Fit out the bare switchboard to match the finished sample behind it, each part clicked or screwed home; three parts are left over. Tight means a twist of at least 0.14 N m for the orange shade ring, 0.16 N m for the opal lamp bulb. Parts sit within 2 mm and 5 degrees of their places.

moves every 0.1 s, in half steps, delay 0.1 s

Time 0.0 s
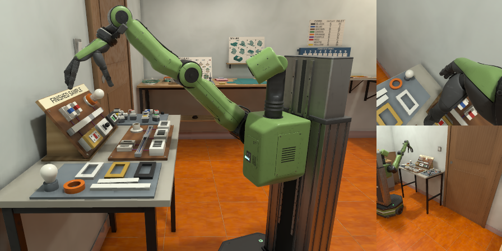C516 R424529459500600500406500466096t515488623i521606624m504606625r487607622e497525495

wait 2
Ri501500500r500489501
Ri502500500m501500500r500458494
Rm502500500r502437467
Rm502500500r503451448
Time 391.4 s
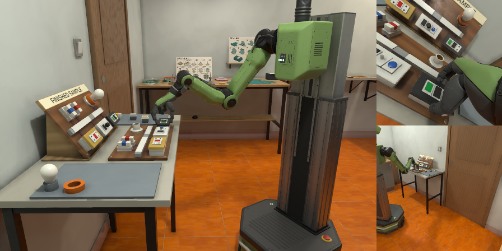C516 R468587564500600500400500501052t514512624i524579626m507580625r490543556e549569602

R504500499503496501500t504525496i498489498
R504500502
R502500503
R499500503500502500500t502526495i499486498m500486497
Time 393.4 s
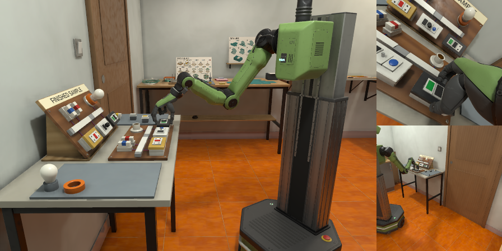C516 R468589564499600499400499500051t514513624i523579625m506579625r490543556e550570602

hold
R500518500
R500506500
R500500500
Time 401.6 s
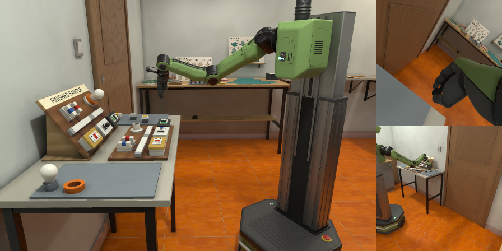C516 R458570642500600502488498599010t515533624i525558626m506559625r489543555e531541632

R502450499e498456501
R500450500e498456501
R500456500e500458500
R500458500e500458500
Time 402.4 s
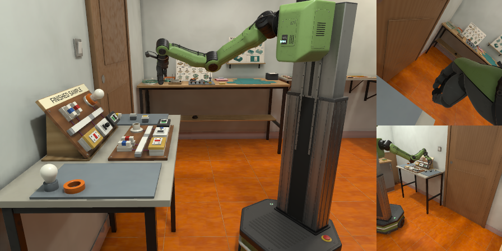C516 R458550642500600502488498599010t515533624i525558626m506559625r489543555e531523632

R500460500e500460500
R500460500e500460500
R500460500e500460500
R500460500e500460500
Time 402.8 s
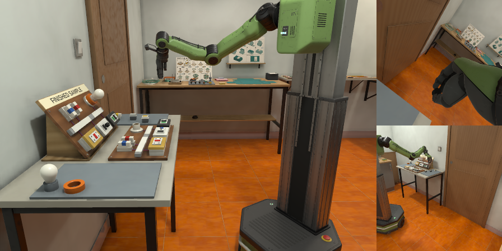C516 R458541642500600502488498599010t515533624i525558626m506559625r489543555e531514632

R500460500e500460500
R502466499e502462499
R502476499e504466499
R502488499
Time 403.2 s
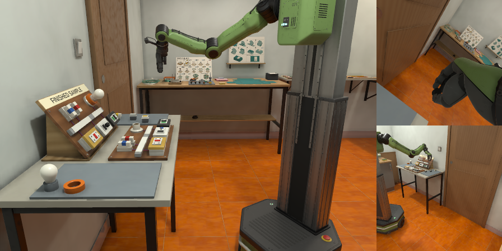C516 R458533642500600502488498599010t515533624i525558626m506559625r489543555e531505632

hold
hold
Ri497490496
hold
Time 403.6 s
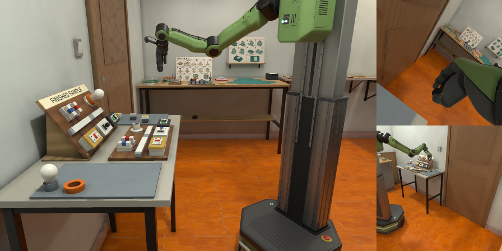C516 R458533642500600502488498599010t515533624i525558626m506559625r489543555e532503632

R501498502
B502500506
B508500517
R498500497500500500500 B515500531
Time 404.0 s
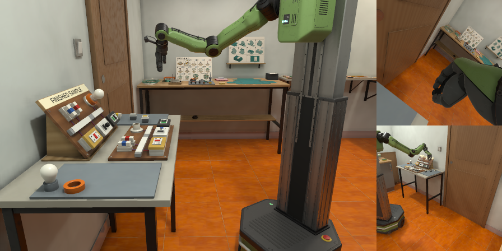C516 R457532640500600502486498599011t515533624i524558626m506559625r489543555e531503631

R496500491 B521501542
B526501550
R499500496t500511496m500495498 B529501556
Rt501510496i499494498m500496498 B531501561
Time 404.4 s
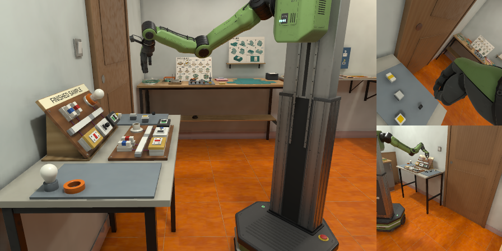C516 R440533604500600502471498596000t516543621i522552623m506552622r489543555e516503611

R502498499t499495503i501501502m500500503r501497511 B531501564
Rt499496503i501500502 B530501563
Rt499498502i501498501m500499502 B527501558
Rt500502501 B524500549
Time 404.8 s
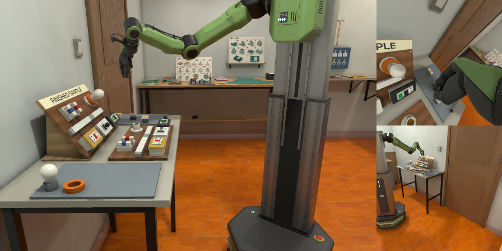C516 R426533556500600502452498588000t515540624i524553626m506552625r490540565e500503578

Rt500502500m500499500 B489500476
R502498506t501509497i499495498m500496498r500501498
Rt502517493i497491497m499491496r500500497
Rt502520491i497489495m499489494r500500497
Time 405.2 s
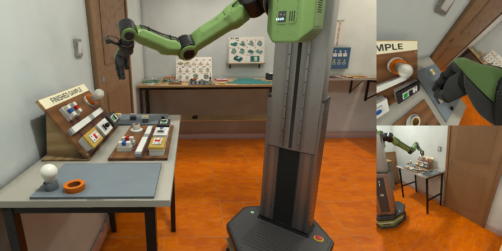C516 R424533559500600503455497589000t515542624i524550625m506550625r490540565e499503578

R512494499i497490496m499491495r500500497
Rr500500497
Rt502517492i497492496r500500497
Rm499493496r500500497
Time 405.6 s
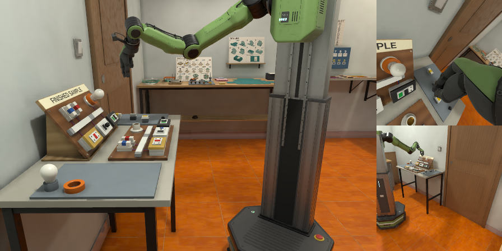C516 R428532559500600502454498589000t515544623i524550625m505549624r490540561e500503578

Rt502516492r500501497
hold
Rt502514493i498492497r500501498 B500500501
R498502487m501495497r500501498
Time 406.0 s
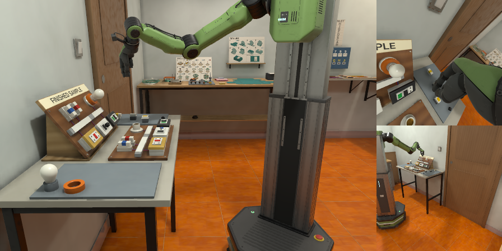C516 R428532562499600501454499589000t515546622i524550625m503547623r490541558e500503578

Rt501513493
Rt501512494r499501499
Rt501511494i497493497
R513510498504494502500t500504498i499497499m501499500r500501498
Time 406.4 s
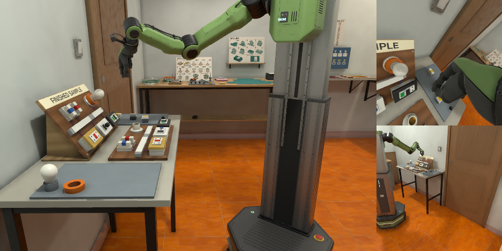C516 R427532560500600502453498588000t515547621i525550625m504547623r490542556e499503577

R535528491511482505500t499495501i500501501m501503502r500501498
R561546483513474505500t499495501m501503502r500500501
R582556475509468503500r500499503
R593558466503468501500r500499504
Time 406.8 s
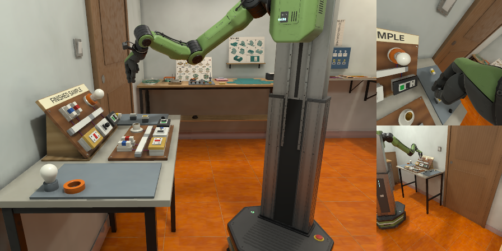C516 R437540558496600508441491580000t515544622i525551626m505548624r490543555e505509583

R592554457498472497500r500499504
R582546456494478495500
R563534462494484495500
R541522475494490495500
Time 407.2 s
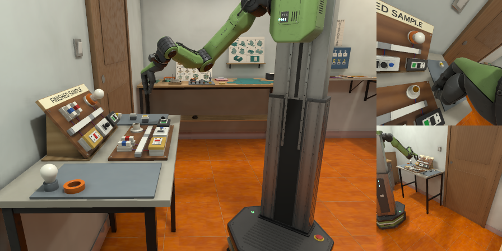C516 R456550550495600506426493567000t515543622i525551626m505549625r490542560e516519591

Ri499499499
hold
R499500496
R501500497i500499500
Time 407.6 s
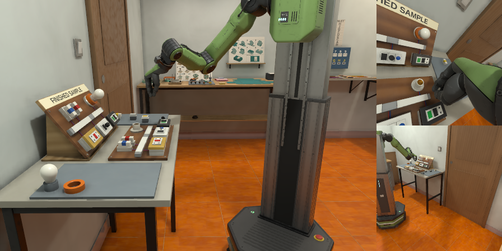C516 R459552548497600504424495565000t515543622i524551625m505550625r490542560e519522591

B503500500
B513500503
Rt498500500i499498499 B526500506
Rm500500499 B539500508
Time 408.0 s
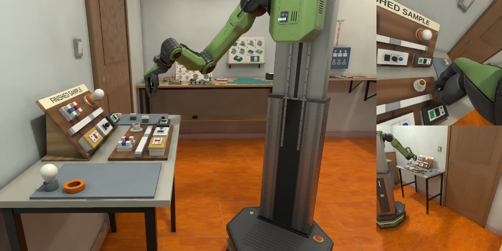C516 R458552544497600503424496565000t515543622i525550626m505550625r490542560e518522588

B550500510
Rt499500501m501499500 B557500512
B560501513
B561501514
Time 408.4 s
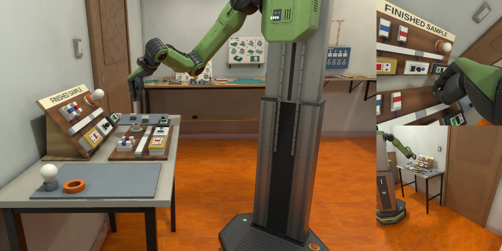C516 R444552520497600503422496562000t514543622i524550625m505550625r490542560e504522569

B559501513
Ri499498499 B552500511
B542500510
B531500508
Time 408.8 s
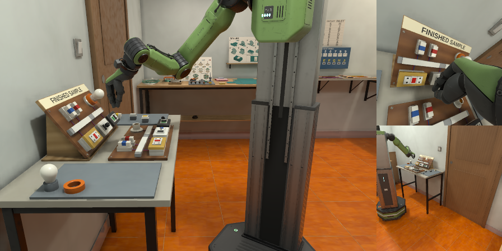C516 R430553494497600504420496559000t515543623i524550625m506550626r490542560e489522544

B517500505
Rm499500499 B505500499
B500500492
B499500481
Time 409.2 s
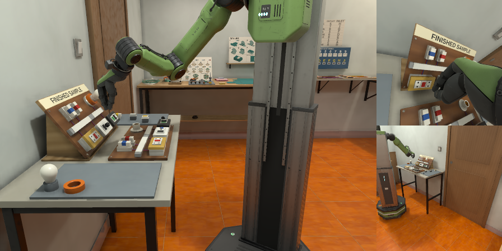C516 R427552488497600504419496559000t515543623i524550625m505550625r490542560e484522536

Rm500499500 B500500470
B500500459
R498500501 B500500450
B500500442
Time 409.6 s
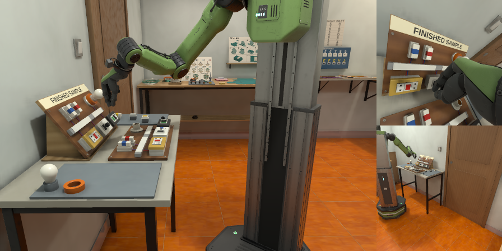C516 R426552504497600504425495567000t514543623i524550625m505550625r490542560e486522544

B500500435
R501500502500502500500 B500500429
B500500425
B500500422
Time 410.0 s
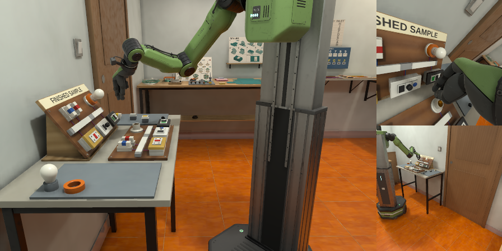C516 R428552536498600504441495581000t514543623i524550625m505550625r490542560e495522562

B500500421
B500500422
B500500424
B500500427
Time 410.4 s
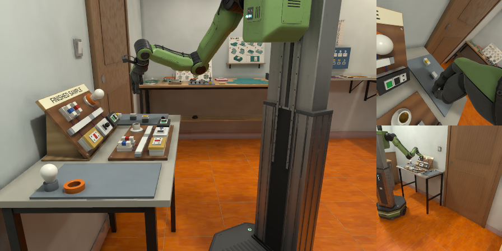C516 R439552572499600505462495592000t514543623i524550625m505550625r490542560e509522581

Rm501499499 B500500432
B500500438
B500500446
B500500455
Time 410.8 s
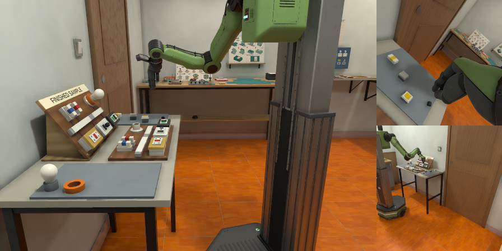C516 R454552600500600505481496598000t515543623i524550625m506550625r490542560e526522595

B500500465
R499500498 B500500475
B500500486
R498498497500498500500
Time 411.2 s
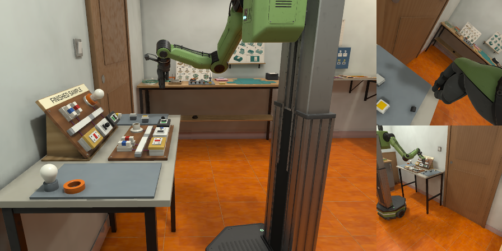C516 R463553612500600504491496599000t515543623i524550625m506550625r490542560e536522601

hold
hold
hold
Rm499499500
hold
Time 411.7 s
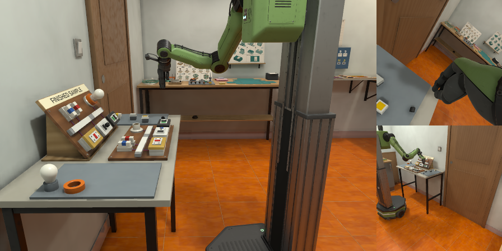C516 R463552612500600504490496599000t515543623i524550625m506550625r490542560e536522601

hold
R500502500m500499499
R500512500e500514500
R500530500e500530500
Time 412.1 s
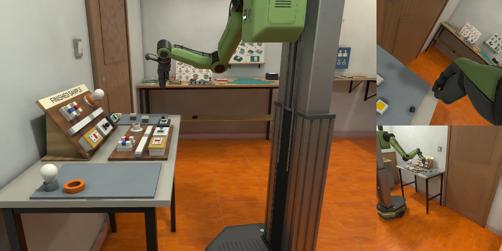C516 R463553612500600504490496599000t514543623i524550625m505550625r490542560e536522601

R499544498e502542499
R499552498e503546498
R499554498e503546498
R499546498e502544499
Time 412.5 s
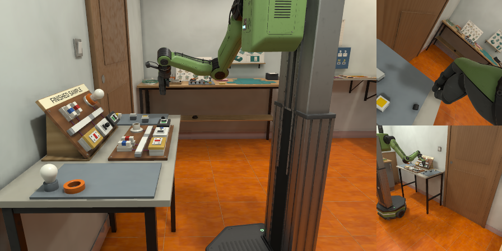C516 R463563612500600504490496599000t514543623i524550625m505550625r490542560e537530601

R501542497e500544500
R500536500e498542501
R500524500e497532502
hold
